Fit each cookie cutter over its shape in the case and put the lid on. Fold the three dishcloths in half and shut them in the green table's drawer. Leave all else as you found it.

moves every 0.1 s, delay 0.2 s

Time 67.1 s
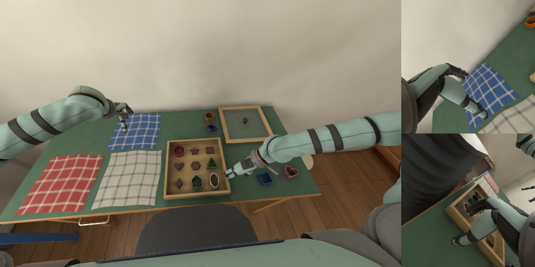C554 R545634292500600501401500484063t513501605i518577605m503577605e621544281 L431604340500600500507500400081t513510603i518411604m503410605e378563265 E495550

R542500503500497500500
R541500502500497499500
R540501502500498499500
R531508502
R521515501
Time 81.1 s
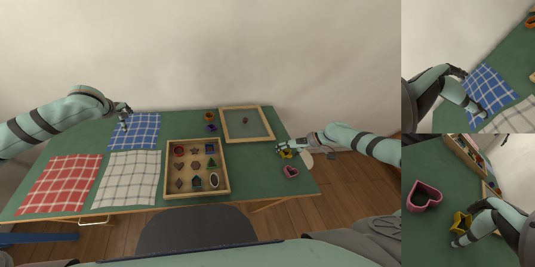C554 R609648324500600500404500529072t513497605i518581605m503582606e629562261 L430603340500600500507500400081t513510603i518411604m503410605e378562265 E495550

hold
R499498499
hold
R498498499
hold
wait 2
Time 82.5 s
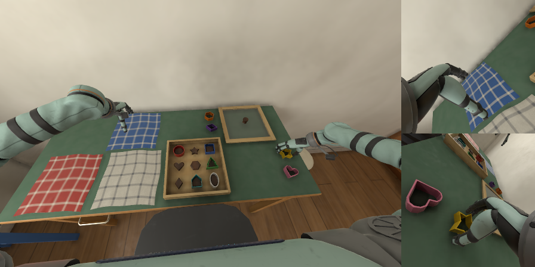C554 R609648324500600500404500529058t513503605i518572605m503574606e629562261 L430603340500600500507500400081t513510603i518411604m503410605e378562265 E495550

Rt500503500i500495500m500495500
Rt500503500i500495500m500495500
Rt500504500i500495500m500495500
Ri500495500m500494500
Rt500504500i500495500m500494500
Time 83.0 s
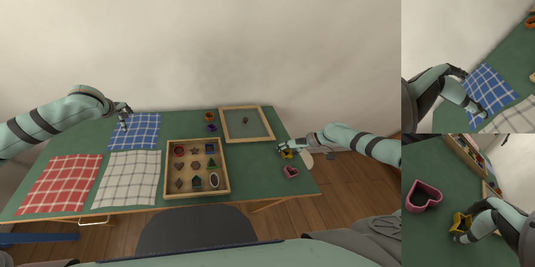C554 R609648324500600500404500529045t513507605i518565605m503567606e629562261 L430603340500600500507500400081t513510603i518411604m503410605e378562265 E495550

Rt500499500i500495500m500494500
Ri500495500m500500499
Rt500503500i500499500m500499499
Rt500509499i500498499m500499499
Rt500513499i499496499m500496500
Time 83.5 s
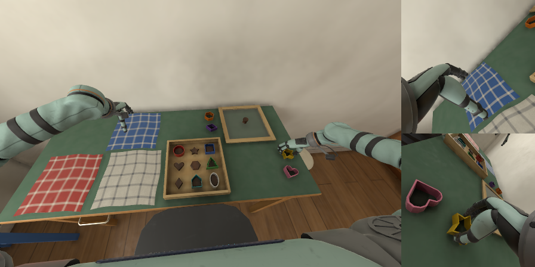C554 R609648324500600500404500529042t513507605i518560606m503563605e629562261 L430603340500600500507500400081t513510603i518411604m503410605e378562265 E495550

Ri499494499m500496499
Rt500508499m501494499
hold
hold
R499494499m500496499
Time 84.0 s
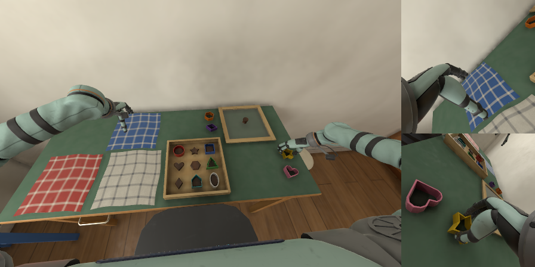C554 R609648324500600500404500529039t513509604i518559605m503562605e629562261 L430603340500600500507500400081t513510603i518411604m503410605e378562265 E495550

R499490499
R500487499e502499495
R499483499e503499492
R494480499e503495494
R487478499
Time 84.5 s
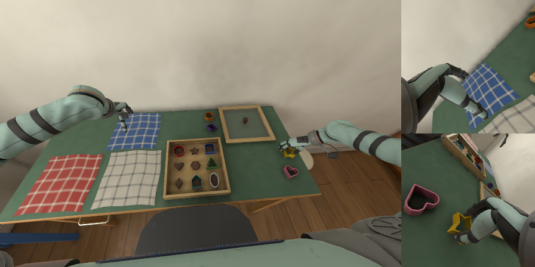C554 R608642324500600500404500529038t513509604i518559605m503562605e631561259 L430603340500600500507500400081t513510603i518411604m503410605e378563265 E495550

R479479500
R471483500
R465487500
R461490500
R458493500
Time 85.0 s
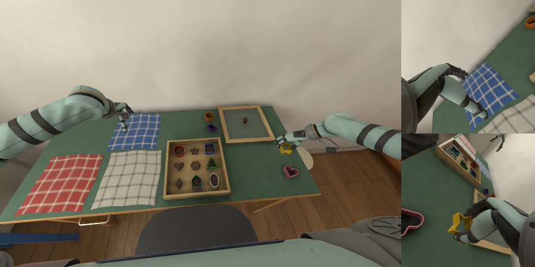C554 R596634325501600500404501529038t513509604i518559605m503562605e632556258 L430604340500600500507500400081t513510603i518411604m503410605e378563265 E495550

R458495500500499501500
R458497500
R458498500e492506516
R459498500e490505519
R458498500500499500500t500510500i500495499m501496499
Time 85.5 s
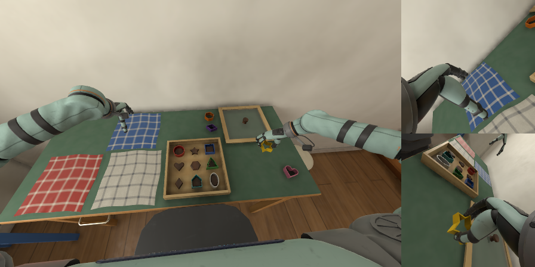C554 R570632326500600500404500528038t513509604i518559605m503562605e629558265 L430604340500600500507500400081t513510603i518411604m503410605e378563265 E495550

R458498500t500509500
R459499500
R458499500
R458498500
R459498500501499500500t500511499
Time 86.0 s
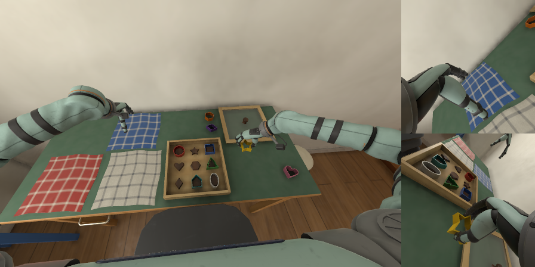C554 R549633327500600499404501527038t513509605i518559605m503562605e621563276 L430604340500600500507500400081t513510603i518411604m503410605e378563265 E495550

R458498500t500509499
R458498500t500511499i499494499
R459499500m500495499
R459499500t501512499
R459498500i499493498
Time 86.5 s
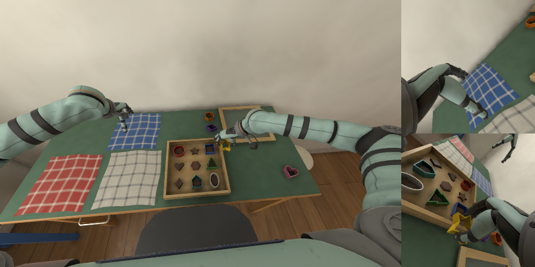C554 R524633328501600500404501526038t513510605i518559605m503562605e609569288 L431604340500600500507500400081t513510603i518411604m503410605e378563265 E495550

R459498500501499501500
R460499499
R466502499
R474505499500500500500
R481505500
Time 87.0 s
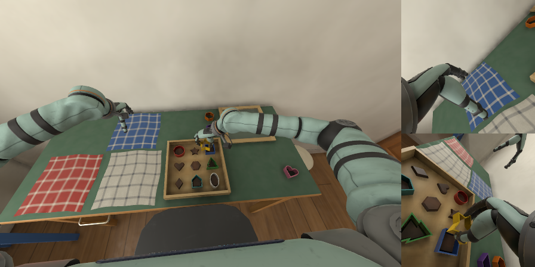C554 R504633329500600500403500525038t513510605i518559605m503562605e593575297 L431604340500600500507500400081t513510603i518411604m503410605e378563265 E495550

R486504500t500510499i500495499m501496499
R490503499t499509499i500496499
R493502498
R496500499
R499499499
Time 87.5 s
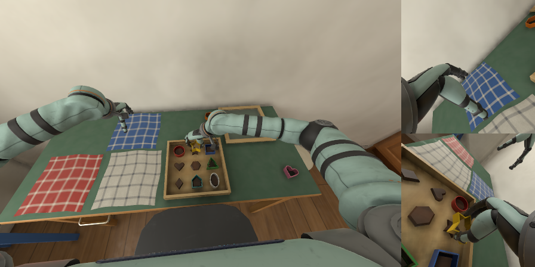C554 R496636329500600500403500525038t513510605i518559605m503562605e586577299 L431604340500600500507500400081t513510603i518411604m503410605e378563265 E495550

hold
hold
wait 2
R502499499
R503499499
hold
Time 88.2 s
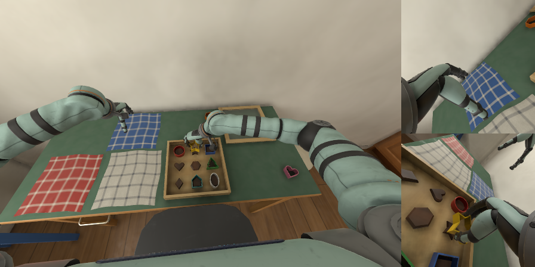C554 R496636329500600500403500525038t512510604i518559605m503562605e586578299 L431604340500600500507500400081t513510603i518411604m503410605e378563265 E495550

hold
Rt501509499
R500499499
R500501499
R500503499500499500500
R499504499500498500500
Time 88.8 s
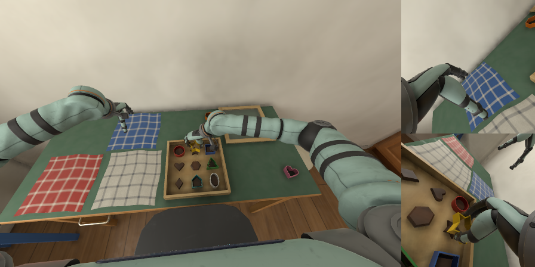C554 R496637329500600500403500525038t513510604i518559605m503562605e586578299 L431604340500600500507500400081t513510603i518411604m503410605e378563265 E495550

R499504498
R499504498501499501500
R499504499
R500503499500499500500
R500503499
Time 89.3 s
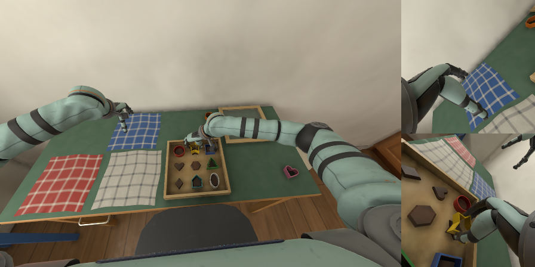C554 R495640329500600500403500523038t513510604i518559605m503562605e585580298 L431604340500600500507500400081t513510603i518411604m503410605e378563265 E495550

R500504499
R500504499
R501503499
R501503499
R501502499
